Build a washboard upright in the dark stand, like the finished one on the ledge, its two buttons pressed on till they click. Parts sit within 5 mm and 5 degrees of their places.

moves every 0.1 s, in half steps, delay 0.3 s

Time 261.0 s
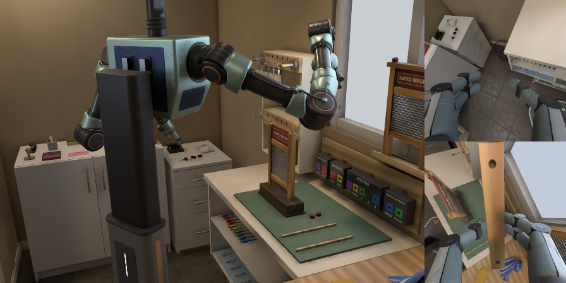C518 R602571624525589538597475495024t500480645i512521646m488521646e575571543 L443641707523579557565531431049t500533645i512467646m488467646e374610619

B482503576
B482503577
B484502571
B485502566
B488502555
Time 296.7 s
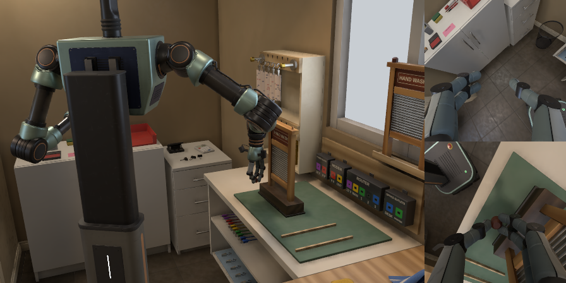C518 R538664647500600503557497582009t500486645i512513646m488511646e536584570 L355641700496579561589531466049t500533645i512467646m488467646e331610591

R484452581524496484500
R486468559519496488500
R488482537514498492500
R493488522510498494500
hold
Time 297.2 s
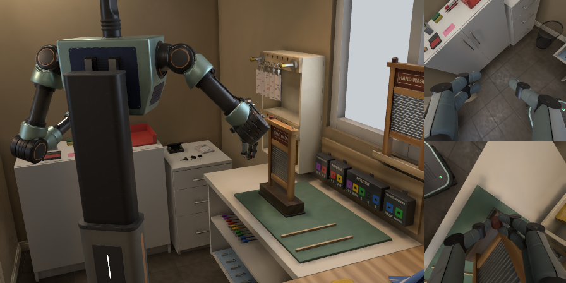C518 R534650673513596523550473582009t500486645i512513646m488511646e527597580 L355641700496579561589531466049t500533645i512467646m488467646e331610591

hold
hold
hold
hold
R499500496
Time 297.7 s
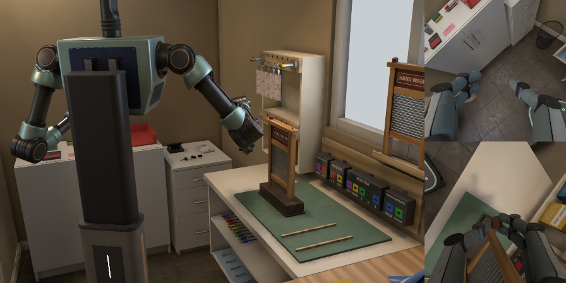C518 R533648677516594529548467581009t500486645i512513646m488511646e525598581 L355641700496579561589531466049t500533645i512467646m488467646e331610591

hold
R499500496
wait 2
B500501499
B495507492
B487519477
B478533462
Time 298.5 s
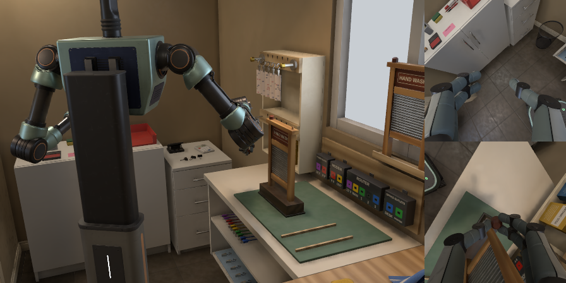C518 R533648677516594529548467581009t500486645i512513646m488511646e525598581 L355641700496579561589531466049t500533645i512467646m488467646e331610591

B473541453
B472541452
B478533460
B487520476
hold
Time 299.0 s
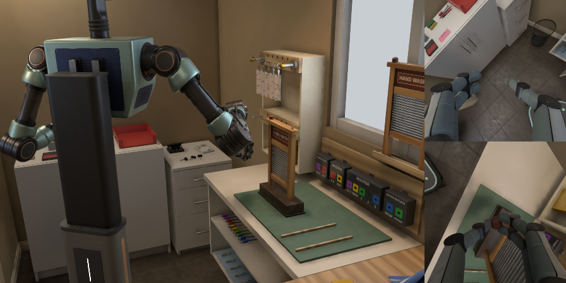C518 R526648653520594527558467574009t500486645i512513646m488511646e507598559 L352641699504579561584531455049t500533645i512467646m488467646e314610594

hold
hold
hold
hold
hold
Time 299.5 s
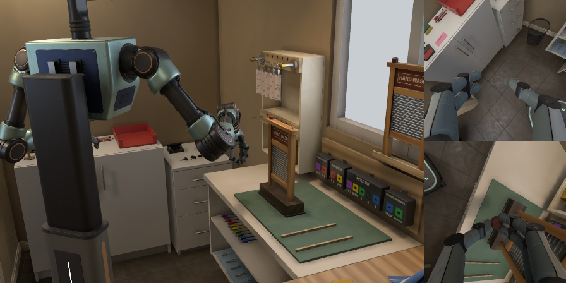C518 R526649647520595525562467572009t500486645i512513646m488511646e500598553 L354641700506579561582531451049t500533645i512467646m488467646e311610596

hold
hold
hold
hold
R505482492496502498500
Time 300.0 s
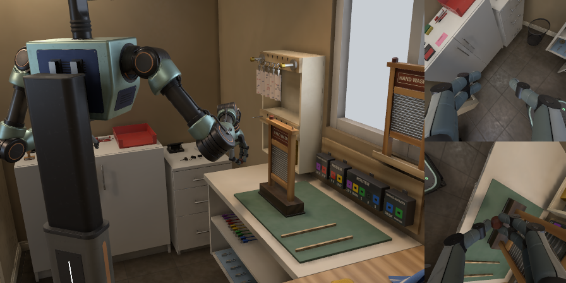C518 R524648646521594526561467572009t500486645i512513646m488511646e500598553 L352641699507579561582531451049t500533645i512467646m488467646e310610596

R511456487491506493500
R528422485488510491500
R546398487485514490500
R561382489484518493500
R571376490486520499500
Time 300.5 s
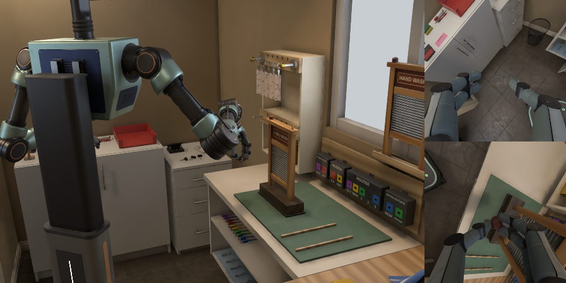C518 R528640644525595520563469571009t500486645i512513646m488511646e505595555 L352641699507579561582531451049t500533645i512467646m488467646e311610596

R577380484489522504500
R582386474490524511500
R591396462495528519500
R601410451499530526500
R603444446506532526500
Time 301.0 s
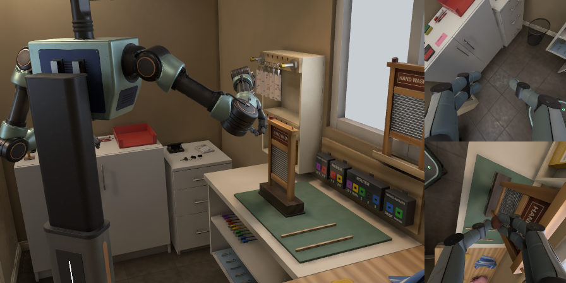C518 R546610641526596504575477562009t500486645i512513646m488511646e522576562 L353641700507579561582531451049t500533645i512467646m488467646e311610596

R596476447510532524500
R572500457510526517500
R548512471508518509500
R521514485
R502510496500502500500
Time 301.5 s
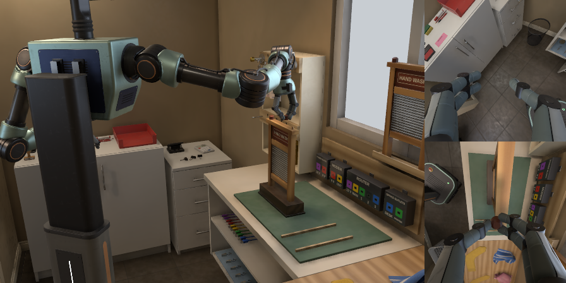C518 R571598628505600504592494538009t500486645i512513646m488511646e529556558 L353641699507579561582531451049t500533645i512467646m488467646e310610596

R496506498
R495504499
hold
hold
hold
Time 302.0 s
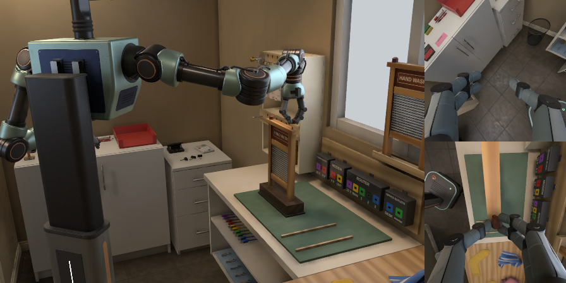C518 R574601627504600505594495535009t500486645i512513646m488511646e529555557 L353641700507579561582531451049t500533645i512467646m488467646e310610596

hold
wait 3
R495496499
hold
hold
hold
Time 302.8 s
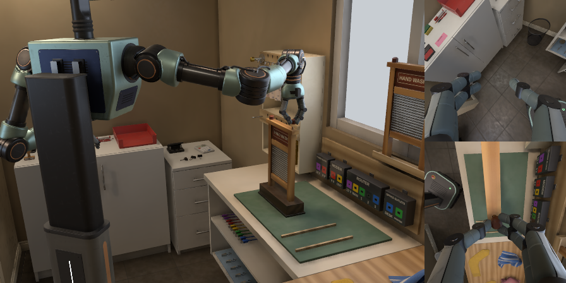C518 R574602627504600505594495535009t500486645i512513646m488511646e529555557 L353641700507579561582531451049t500533645i512467646m488467646e311610596

R496498498
R496500498
R493502497
R493504497
R493508497
R495510499
R495510499
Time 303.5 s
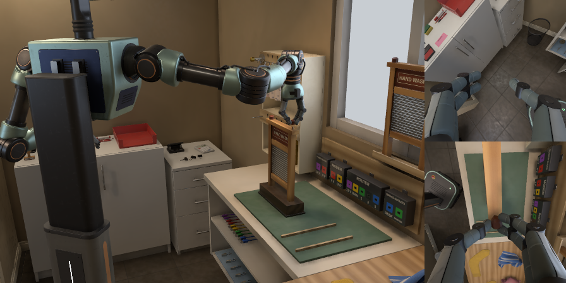C518 R573602626504600505594495535009t500486645i512513646m488511646e529554557 L353641700507579561582531451049t500533645i512467646m488467646e311610596

R495510499
R496510498
R496506498
hold
R497498499
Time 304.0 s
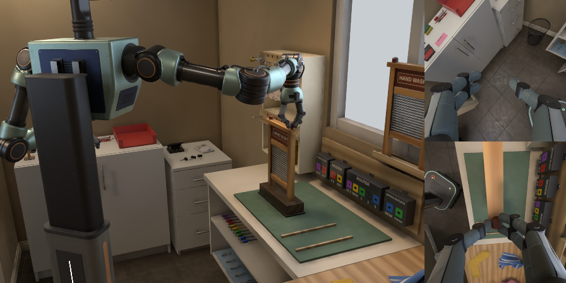C518 R573606626504600505594495535009t500486645i512513646m488511646e529555556 L353641700507579561582531451049t500533645i512467646m488467646e311610596

hold
hold
Rt500509497i500492497m500493497
Rt500503499i500497499m500498499
Rt500499500i500501500m500501500
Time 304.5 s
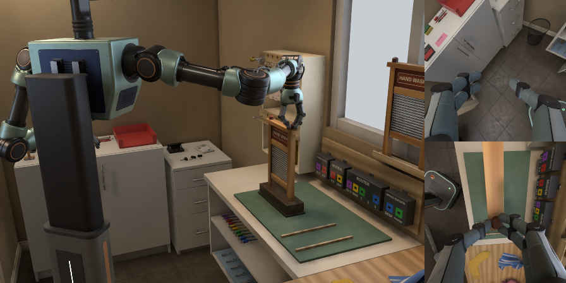C518 R573606627504600505594495535009t500486645i512513646m488511646e529555556 L353641700507579561582531451049t500533645i512467646m488467646e311610596

Rt500498500i500502500m500502500
Rt500497500i500503500m500503500
Ri500503500m500503500
hold
Ri500501500
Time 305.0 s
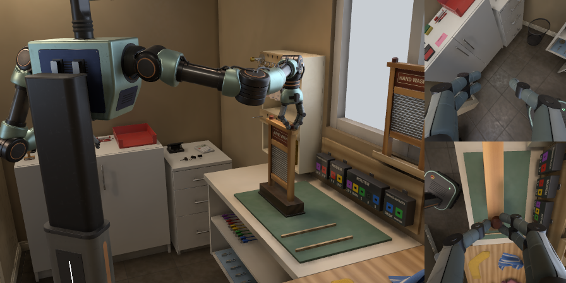C518 R573606627504600505594495535014t500483645i512516646m488513647e529555556 L353641700507579561582531451049t500533645i512467646m488467646e311610596

hold
hold
R496496498
R498490497497500502500
R499484498494500506500
R498484501492500507500m500501500
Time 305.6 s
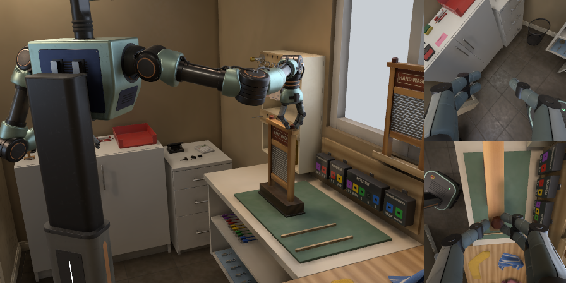C518 R573606627504600505594495535017t500482645i512517647m488515647e529555556 L353641700507579561582531451049t500533645i512467646m488467646e311610596

R496488500493500504500m500503500
Rt500499500
hold
hold
Rt500504500i500496500m500495500
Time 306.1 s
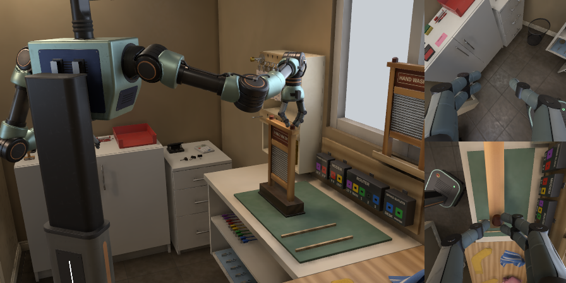C518 R573604627499600500594500535018t500482645i512517647m488517647e528562563 L353641700506579561582531451049t500533645i512467646m488467646e311610596

Rt500505500i500495500
Rm500494500
Rt500505500i500495500m500494500
Rt500505500i500495500m500494500
Rt500505500i500495500m500494500
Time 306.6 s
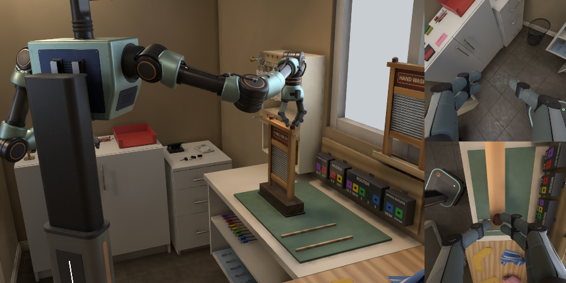C518 R573604626500600500594500535012t500485645i512514647m488514647e528562563 L353641699507579561582531451049t500533645i512467646m488467646e311610596

Rt500499500i500495500m500494500
Rt500499500i500497500
Rt500507497i500495498m500495497
Rt500509497
R497500499m500497498
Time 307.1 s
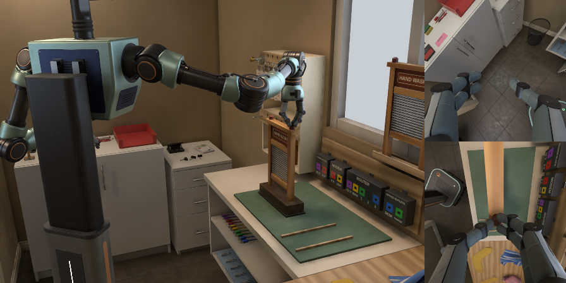C518 R573604626500600500594500535004t500488646i512509647m488508648e528562563 L353641699507579561582531451049t500533645i512467646m488467646e311610596

R499504498m500495498
R499512498i500494497m500493497
R500522500t500507497i500493497
R502532499i500492497
R503542501t500508497m500492497
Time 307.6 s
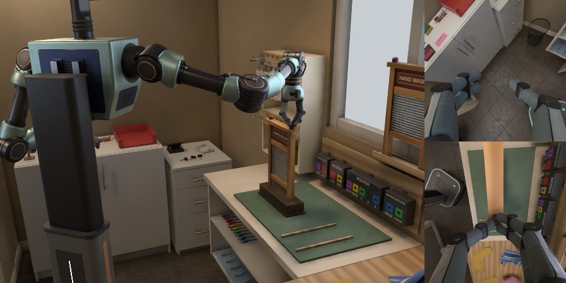C518 R573604627500600500594500535002t500490645i512510647m488509647e528562563 L353641700507579561582531451049t500533645i512467646m488467646e311610596

R504550500
R505552501
hold
R505540501
R504526500
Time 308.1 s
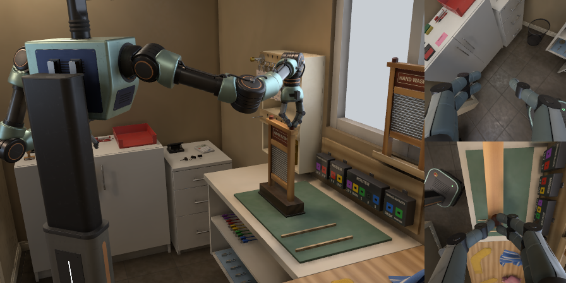C518 R573605626502600501594498535002t500491644i512510647m488509646e527563564 L351641699507579561582530451049t500533645i512467646m488467646e311610596

R503516501
R500510500t500506498i500494498m500494498
Rt500502499i500498499m500498499
R495514496t500499500i500501500m500501500
R493516497t500497500i500502500m500502500
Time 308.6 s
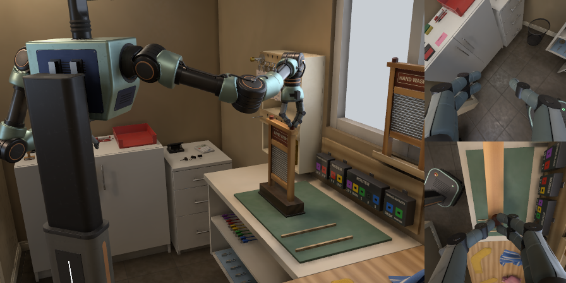C518 R573605627501600501594499535002t500491644i512511647m488509647e528563563 L352641699507579561582531451049t500533645i512467646m488467646e311610596

R496516498t500499500i500501500m500501500
Rt500498500i500502500m500502500
R502516499
Ri500502501
Rm500503502
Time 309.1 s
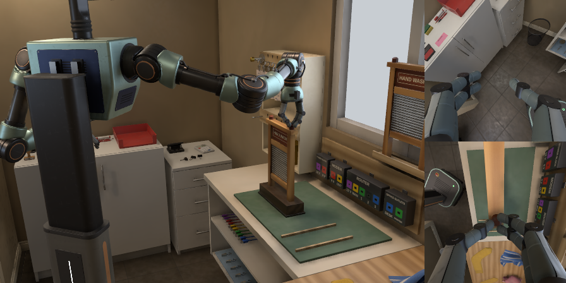C518 R572605626501600501594499535004t500489644i512511646m488510646e528562563 L352641699507579561582531451049t500533645i512467646m488467646e311610596

R497510499t500500501i500502502
R497508499t500499501i500500501m500502501
R499506498t500502500i500497499m500499500
R499504498
Ri500498499
R496502498t500501499i500499500
R496502498m500501500
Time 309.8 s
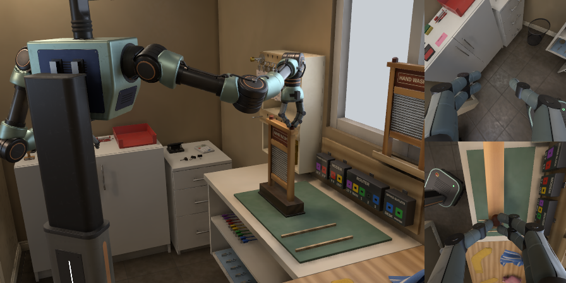C518 R573605627500600500594500535006t500488644i512511646m488510645e528562563 L352641699507579561582531451049t500533645i512467646m488467646e311610596

Ri500500501
Rt500501500i500499500
Rt500503499i500498499m500499500
hold
R496504498
R496506498
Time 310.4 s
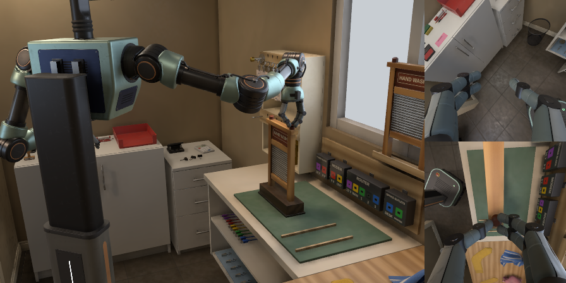C518 R573605627500600500594500535006t500488644i512511645m488510645e528562563 L353641700507579561582531451049t500533645i512467646m488467646e311610596

R496508498
R499510498t500502500
R499506498t500501500i500499500
R497500499t500499500i500501500m500501500
R491476505500498500500t500498500i500503500m500503500
R481454516501494495500t500500499i500501500m500501500
R451454539502482485500t500498500i500502500m500502500
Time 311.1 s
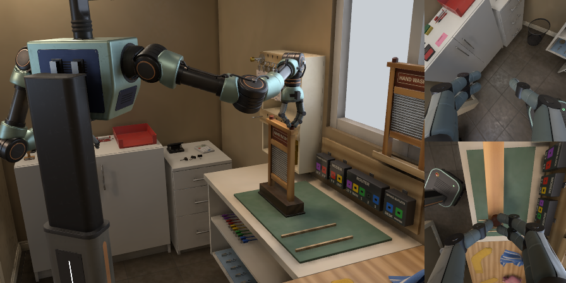C518 R573605627500600500594500535006t500488644i512511645m488509645e528563563 L352641699507579561582531451049t500533645i512467646m488467646e311610596

R417478559504470476500t500489501i500510501m500512501
R393510566506462471500t500480501i500519501m500521501
R384532563508460470500t500477501i500523501m500524501
R386552547509464476500
R386564536511466479500m500510500
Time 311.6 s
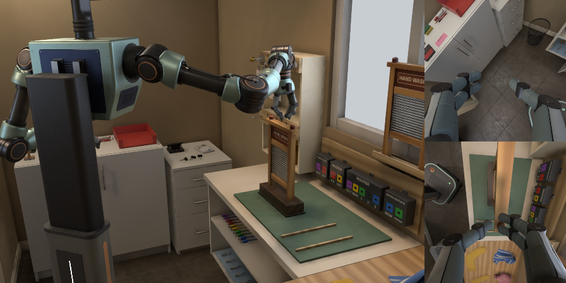C518 R561599636512599503586488549019t500481645i512517646m488516646e527565563 L353641699506579561582531451049t500533645i512467646m488467646e310610596

R391572524513468483500
R389576517515468486500
R390578510519472489500
R389582506520474490500
R395580500523476491500
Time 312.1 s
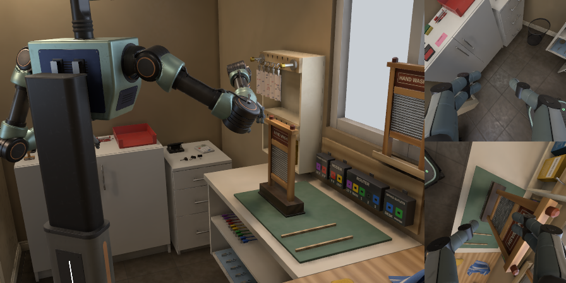C518 R533614647530594519562466570058t500462645i512537647m488537646e515585560 L353641700506579561582531451049t500533645i512467646m488467646e311610596

R400576497523480491500
R415564495523484491500
R431552494520488490500
R453536495514490492500
R472520496508494493500
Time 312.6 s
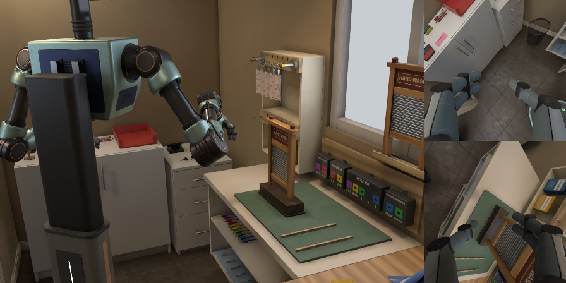C518 R506634649531585542543448574059t500462645i512538647m488538646e482607547 L353641700507579561582531451049t500533645i512467646m488467646e311610596

hold
R497504499
hold
hold
hold
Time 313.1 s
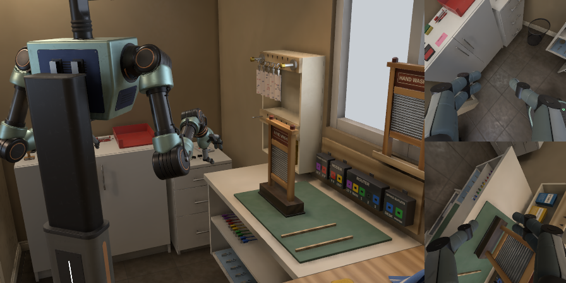C518 R497641648533579552535439571059t500462645i512538647m488538646e465610542 L352641700507579561582531451049t500533645i512467646m488467646e311610596

hold
R501498497
hold
hold
hold
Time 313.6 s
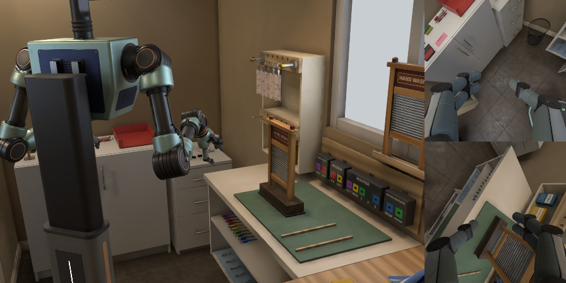C518 R497641649533579551535439571059t500462645i512538647m488538646e465610542 L352641700507579561582531451049t500533645i512467646m488467646e311610596

hold
hold
hold
hold
hold
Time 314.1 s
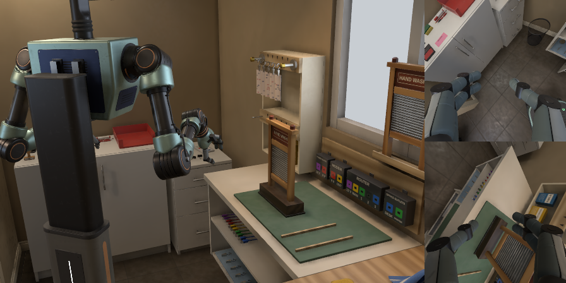C518 R497641649533579551536439571059t500462645i512538647m488538646e465610542 L352641700507579561582531451049t500533645i512467646m488467646e311610596

hold
hold
hold
hold
hold
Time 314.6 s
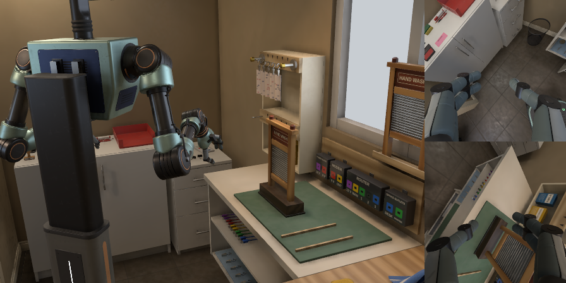C518 R497641649533579551536439571059t500462645i512538647m488538646e465610542 L352641700507579561582531451049t500533645i512467646m488467646e311610596

done
